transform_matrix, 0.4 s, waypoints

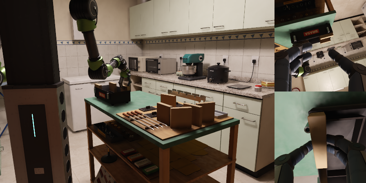R 576 -420 125, 7 7 -100, -51 86 2, 19, tips 0 -19 145, 12 17 146, -12 17 146. L 440 78 290, 53 -60 -60, 85 41 34, 33, tips 0 26 146, 12 -25 147, -12 -25 147. Base. Camera -1145 -461 440, 98 -3 -20, -4 -100 -2
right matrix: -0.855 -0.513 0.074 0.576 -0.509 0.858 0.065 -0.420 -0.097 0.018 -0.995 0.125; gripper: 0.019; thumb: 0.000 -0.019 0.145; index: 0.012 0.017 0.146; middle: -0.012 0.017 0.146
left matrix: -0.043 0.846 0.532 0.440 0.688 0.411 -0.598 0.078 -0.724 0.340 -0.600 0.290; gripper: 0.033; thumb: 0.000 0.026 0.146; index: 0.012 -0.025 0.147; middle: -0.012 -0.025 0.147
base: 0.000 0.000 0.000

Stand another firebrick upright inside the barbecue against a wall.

right matrix: -0.856 -0.513 0.069 0.575 -0.508 0.858 0.076 -0.420 -0.098 0.030 -0.995 0.120; gripper: 0.004; thumb: 0.000 -0.009 0.141; index: 0.012 0.008 0.142; middle: -0.012 0.007 0.142
left matrix: -0.043 0.845 0.532 0.439 0.688 0.412 -0.598 0.079 -0.725 0.340 -0.599 0.290; index: 0.012 -0.024 0.146; middle: -0.012 -0.024 0.146
